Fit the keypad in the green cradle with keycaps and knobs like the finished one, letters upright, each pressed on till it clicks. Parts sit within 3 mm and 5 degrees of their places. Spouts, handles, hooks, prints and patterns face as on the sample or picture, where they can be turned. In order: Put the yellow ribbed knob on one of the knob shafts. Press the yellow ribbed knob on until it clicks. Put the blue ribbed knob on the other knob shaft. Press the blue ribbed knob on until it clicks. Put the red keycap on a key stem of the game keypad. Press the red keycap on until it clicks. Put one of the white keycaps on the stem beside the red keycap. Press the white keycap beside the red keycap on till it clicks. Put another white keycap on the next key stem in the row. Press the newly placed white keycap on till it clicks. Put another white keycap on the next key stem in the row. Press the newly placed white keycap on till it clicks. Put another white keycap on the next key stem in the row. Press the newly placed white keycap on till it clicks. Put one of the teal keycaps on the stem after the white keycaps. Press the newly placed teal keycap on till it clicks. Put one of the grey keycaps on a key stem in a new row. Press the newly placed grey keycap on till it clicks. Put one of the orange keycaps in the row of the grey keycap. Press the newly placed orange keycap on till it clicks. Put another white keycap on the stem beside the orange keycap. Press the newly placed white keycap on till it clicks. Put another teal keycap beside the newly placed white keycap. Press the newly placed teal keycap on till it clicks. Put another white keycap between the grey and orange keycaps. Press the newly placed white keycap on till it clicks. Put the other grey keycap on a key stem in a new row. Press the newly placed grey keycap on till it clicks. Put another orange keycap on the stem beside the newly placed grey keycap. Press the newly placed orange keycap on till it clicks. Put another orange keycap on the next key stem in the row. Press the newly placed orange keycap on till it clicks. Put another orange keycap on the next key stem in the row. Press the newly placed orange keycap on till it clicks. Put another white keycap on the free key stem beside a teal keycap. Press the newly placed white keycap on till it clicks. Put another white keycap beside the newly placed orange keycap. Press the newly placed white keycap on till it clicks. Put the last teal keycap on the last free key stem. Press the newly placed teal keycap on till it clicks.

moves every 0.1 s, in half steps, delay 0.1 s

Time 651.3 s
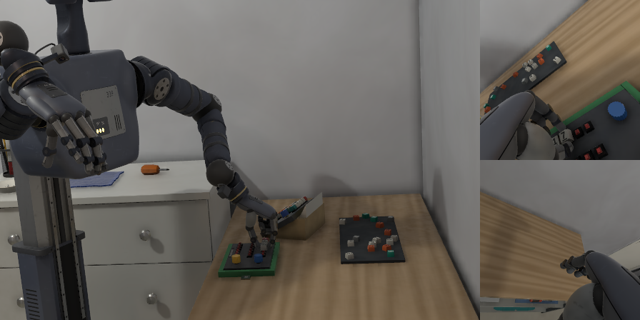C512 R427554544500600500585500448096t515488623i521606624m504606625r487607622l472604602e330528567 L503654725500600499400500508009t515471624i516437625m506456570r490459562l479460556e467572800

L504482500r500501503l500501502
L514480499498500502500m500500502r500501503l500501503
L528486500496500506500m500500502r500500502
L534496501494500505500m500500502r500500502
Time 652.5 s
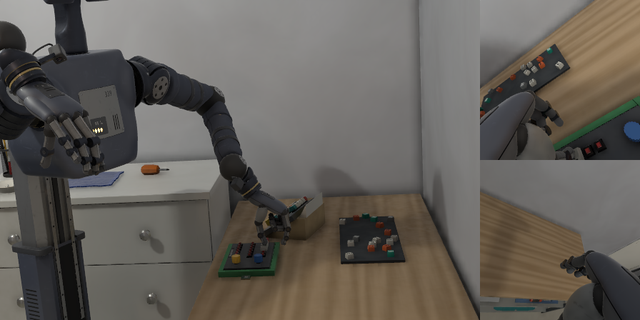C512 R426554544500600500585500448096t515488623i521606624m504606625r487607622l472604602e330527567 L509652725496600494400496508020t514478623i515428625m507457574r490460566l478461559e471567800

hold
Lt501501502
hold
L497534510t501500502i500504500
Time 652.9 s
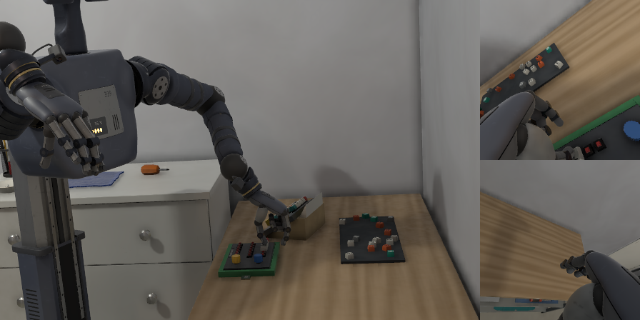C512 R426555544500600500585500448096t515488623i521606624m504606625r487607622l472604602e330527567 L509652725495600494400495508020t515477623i515428625m507457574r490460566l478461559e471567800

L497518510t501499501i500505500
L501500508502500496500t500498501i500505500
L521478508501506494500t499498501i500503500
L542464508501516494500t498497500i500502500
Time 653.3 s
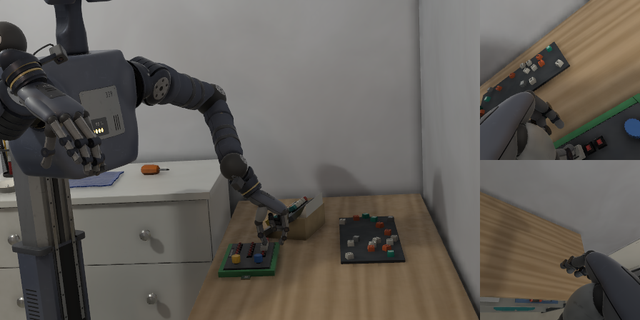C512 R427555544500600500585500448096t515488623i521606624m504606625r487607622l472604602e330528567 L510652726494600495401495509016t516475624i515433626m507457574r490460566l478461559e473563801

L565472510502528496500i500504499r500500499
L587488511502536498500t500497499i500505499m500500498r500500498l501500498
L599498512500538498500t500499500i499500500m500500501r499500500l501500500
L601500515500538498500m500500501r500500501
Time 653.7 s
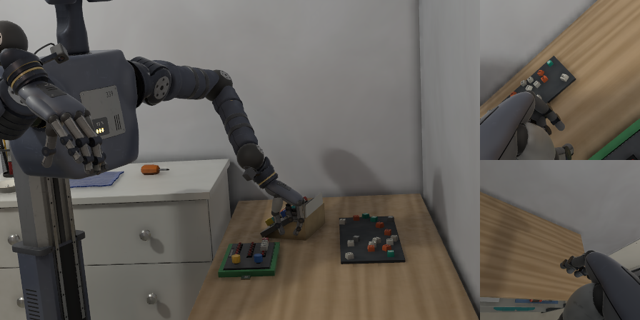C512 R427554544500600500585500448096t515488623i521606624m504606625r487607622l472604602e330528567 L526647728496600498405497530010t515472624i515438625m507456573r490460565l479461558e478555800

L593500516500536498500l500500501
L583500513500534496500i500499500
L577500511502532496500
L575500510502530496500
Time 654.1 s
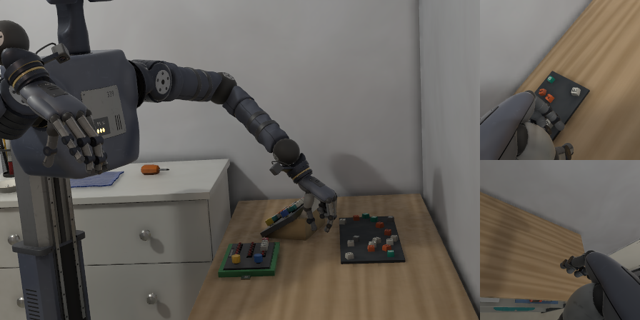C512 R427554544500600500585500448096t515488623i521606624m504606625r487607622l472604602e330528567 L545647731497600499416498554011t515472624i515435625m507457574r490460566l479461559e481560797

L575500510500530498500
L577502513500532498500
L583500513500534498500
L583504513500536496500
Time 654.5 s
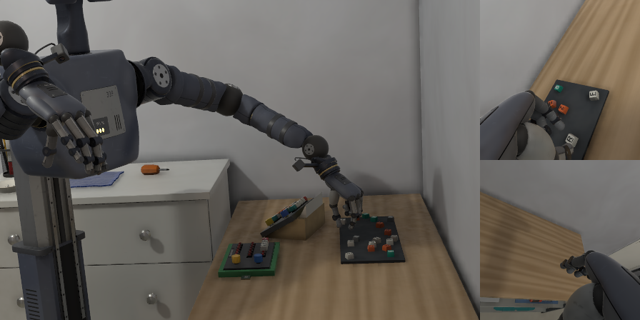C512 R427554544500600500585500448096t515488623i521606624m504606625r487607622l472604602e330528567 L560647733498600500428499569012t515472624i515435625m507456574r490460566l479461559e484567791

L579512511500534496500
L565522510502528496500
L540530505502516498500
L516532505502508498500
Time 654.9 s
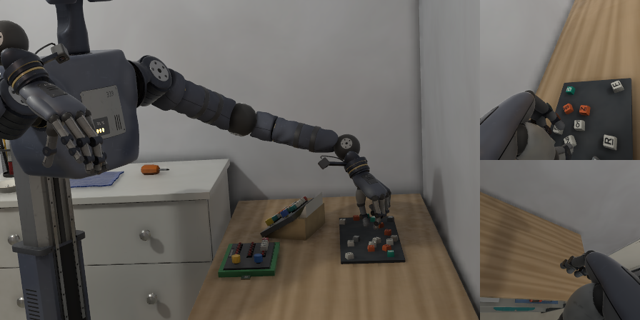C512 R427554544500600500585500448096t515488623i521606624m504606625r487607622l472604602e330528567 L578650735500600499448500585012t515472624i515435625m507456574r490460566l479461559e495580771

L504518504
hold
hold
L500502502
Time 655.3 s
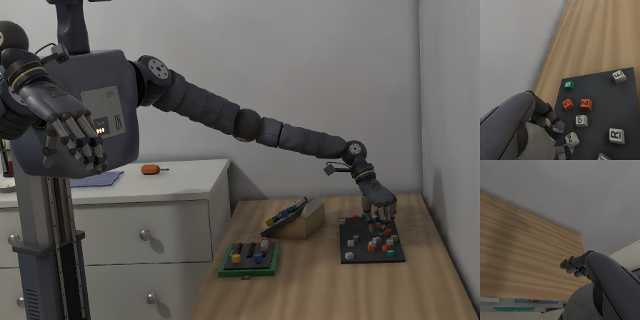C512 R427554544500600500585500448096t515488623i521606624m504606625r487607622l472604602e330528567 L579653735500600500450500586012t515472624i515435625m507456574r490460566l479461559e496581769

L500506502
L500514502
L500520502
L500522500
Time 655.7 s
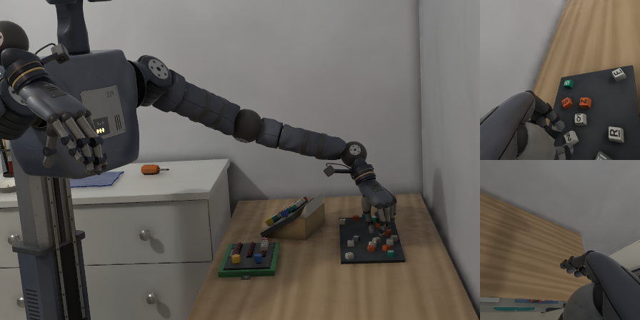C512 R427554544500600500585500448096t515488623i521606624m504606625r487607622l472604602e330528567 L579655736500600500450500586012t515472624i515435625m507456574r490460566l479461559e496582767

L498520500
hold
L500502500
hold
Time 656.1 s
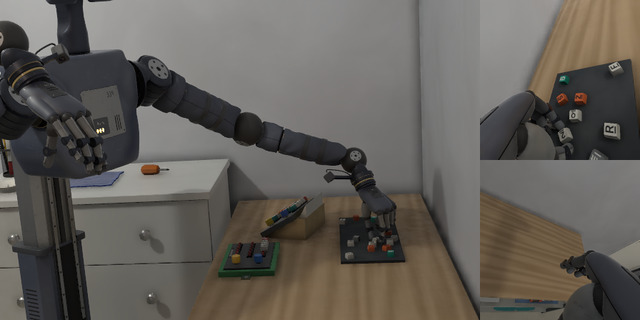C512 R427554544500600500585500448096t515488623i521606624m504606625r487607622l472604602e330528567 L579659736500600500449500586012t515472624i515435625m507456574r490460566l479461559e496583766

hold
Lt500495500i500504500
hold
Lt500495500i501505500
Lt500496500i501505500
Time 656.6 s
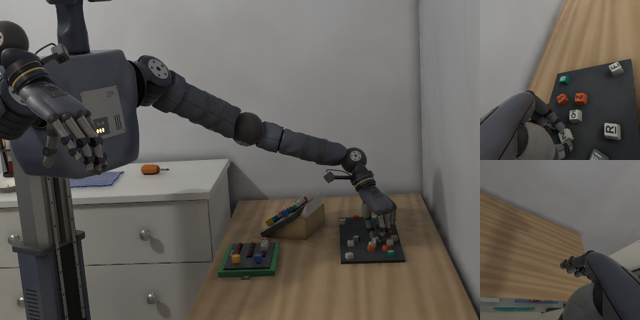C512 R427554544500600500585500448096t515488623i521606624m504606625r487607622l472604602e330528567 L579659736500600500450500586006t515468625i515438626m507456574r490460566l479461559e496583766

Lt500498499i500503499m500500499
Lt500497499m500500498r500500498l500500498
L500492500m500500497r500500497
L500474500t501494499i501504499m500500497l500500498
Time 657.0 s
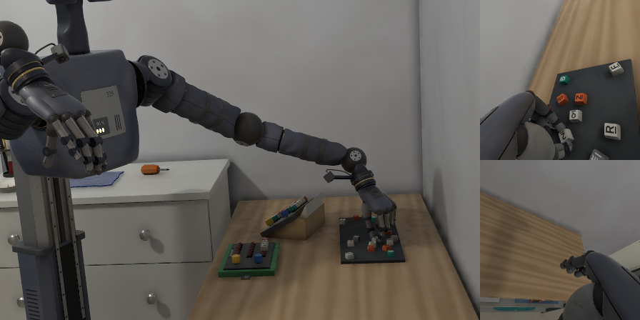C512 R427554544500600500585500448096t515488623i521606624m504606625r487607622l472604602e330528567 L579658736500600500449500586006t515468624i515439625m507456573r490460565l479461558e496583766

L490456499500508500500m500500497r500499498l500499498
L466446495500526500500
L439452489500548502500e486474545
L415474483500568502500e485480535
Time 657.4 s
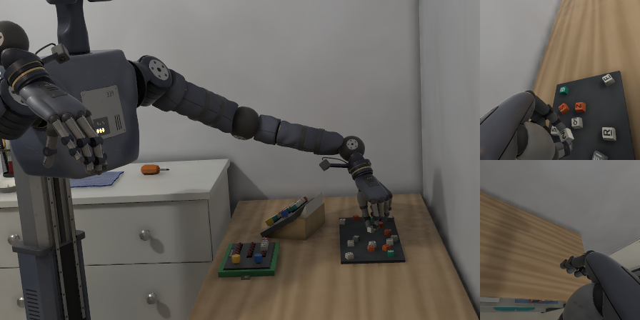C512 R427554544500600500585500448096t515488623i521606624m504606625r487607622l472604602e330528567 L572648735500600501467499594005t515467625i516439625m507456570r490459562l478460556e494579775

L401494480498582502500e486490523
L396502477498586502500
L394502477500586502500
L393500479500588502500
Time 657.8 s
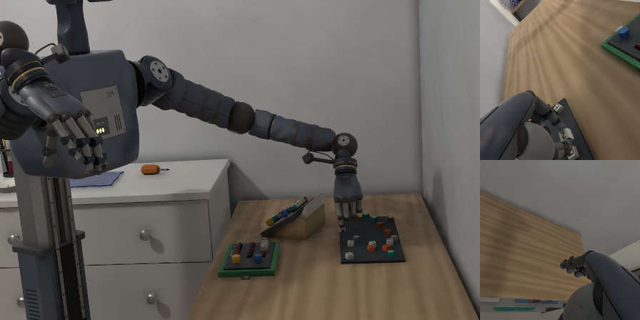C512 R427554544500600500585500448096t515488623i521606624m504606625r487607622l472604602e330528567 L550647730501600500528499596005t515467625i516439625m507456570r490459562l478460556e491577780

L393500479500588502500
L394500477500586502500
L393500479500586502500
L393502479500588502500
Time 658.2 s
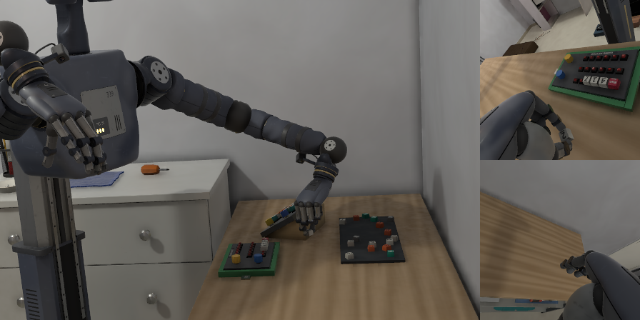C512 R427554544500600500585500448096t515488623i521606624m504606625r487607622l472604602e330528567 L527647726501600500580499560005t515467625i516439625m507456570r490459562l478460556e489577782

L396502477500586502500
L396502477500584502500
L409506480500574502500
L441518487500550502500
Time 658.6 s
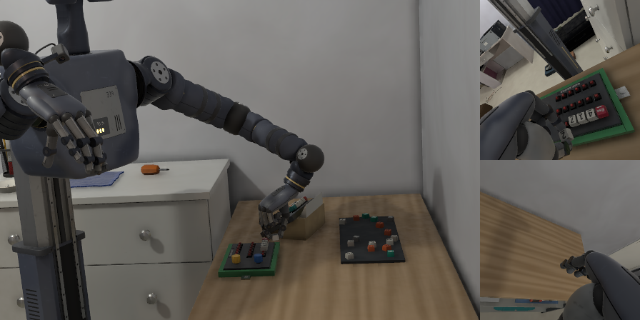C512 R427554544500600500585500448096t515488623i521606624m504606625r487607622l472604602e330528567 L506647721501600500600499503004t515467625i516439625m507456570r490459562l478460556e489579780

L471524492500526502500
L490516497
L498506500
hold
